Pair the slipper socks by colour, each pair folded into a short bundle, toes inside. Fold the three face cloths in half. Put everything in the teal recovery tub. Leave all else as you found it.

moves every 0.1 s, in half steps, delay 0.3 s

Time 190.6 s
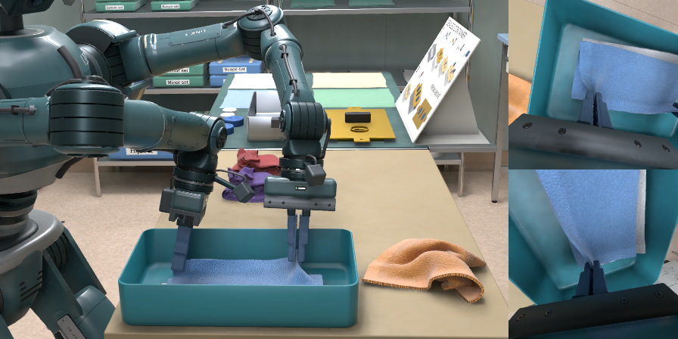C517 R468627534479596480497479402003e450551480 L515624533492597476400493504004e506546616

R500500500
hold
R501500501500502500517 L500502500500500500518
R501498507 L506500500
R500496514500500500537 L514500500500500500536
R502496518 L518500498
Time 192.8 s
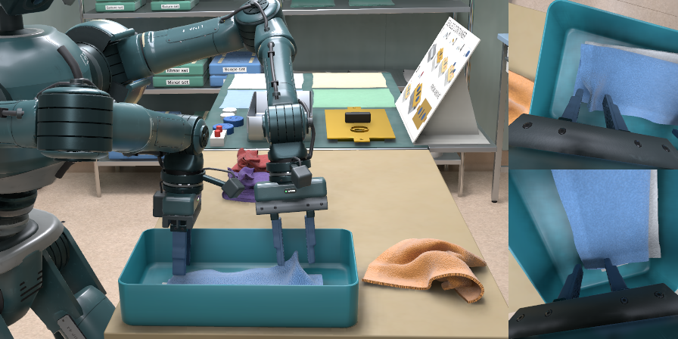C517 R469629537495600492495492401040e448550475 L515625532506597476400507503037e505542614

L489508500
R500504500501500499500 L489508500
L489508500e497494492
R500504500 L487508501500500500497
R500504500 L490508501
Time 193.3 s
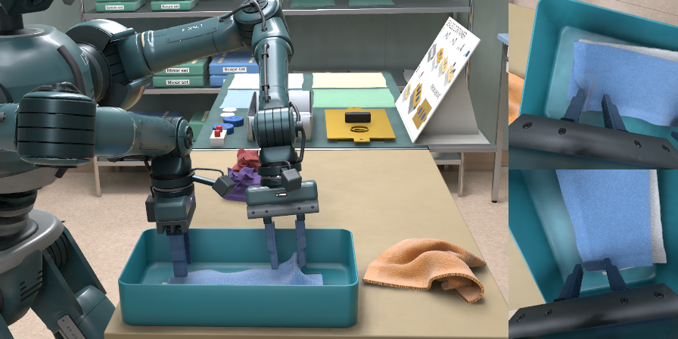C517 R470629537505600500495500400040e443550470 L512627532507597475400508503033e504541614

R500506500 L493510501
R500506500 L494510500
R500504500 L494510500
R500504500 L496508501
L497506500
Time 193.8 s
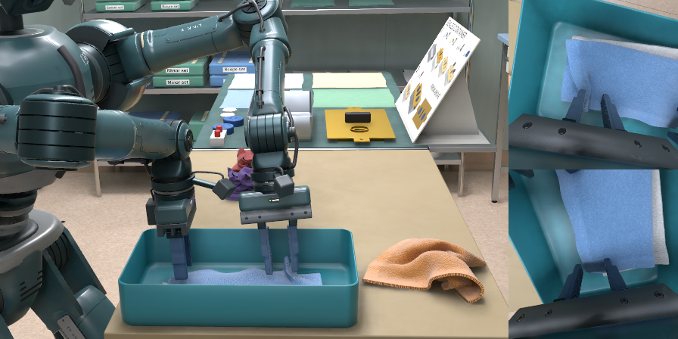C517 R470630537505600500495500400040e444551470 L510629532507597475400509503030e504541613

L500504500
hold
hold
hold
R500502500 L500502500
hold
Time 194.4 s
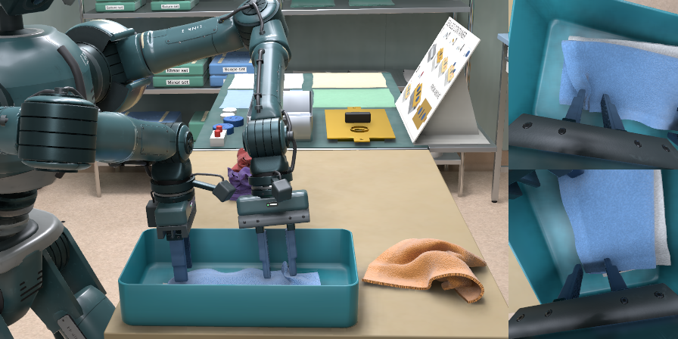C517 R470631537505600500495500400040e444551470 L509630532507597475400509503030e504541612

R500504500
L500502500
hold
R500502500 L500504500
hold
R500502500
R500502500 L506502500
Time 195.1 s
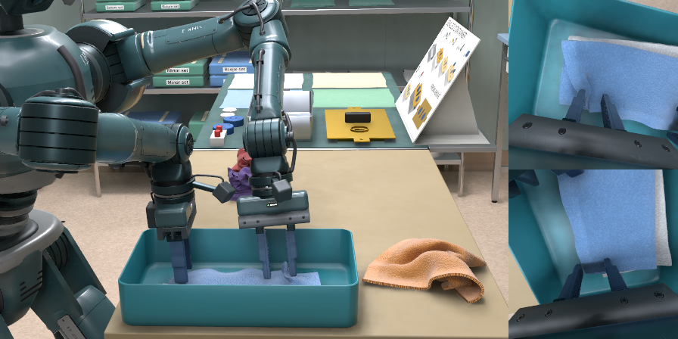C517 R470631537505600500495500400040e444552470 L509631532507597475400508503030e504542612

L508502500
R501502499 L511502500
L513502499
R500502500 L513502499
R500504500 L513502499
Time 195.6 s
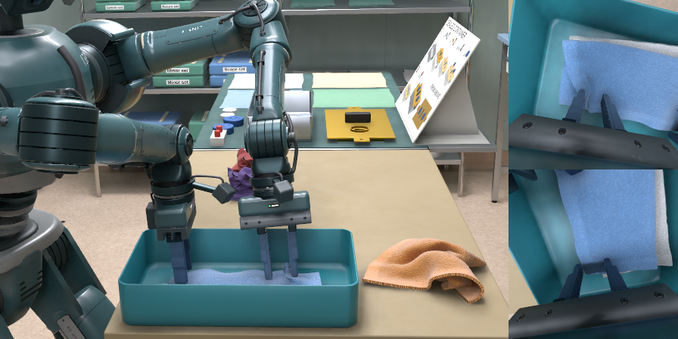C517 R470631537505600500495500400040e444552470 L510631532507597475400508503030e504542612

L514502500
L514502500501500499500
L516502498
L516502498
L517502500
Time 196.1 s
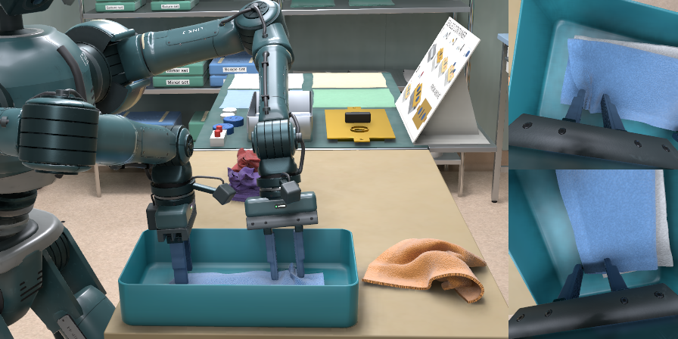C517 R470632537505600500495500400040e444552470 L512631532507597475400508503030e505543612

L517502500
L517502500
R500504500 L517502500
L516502501
L516502501
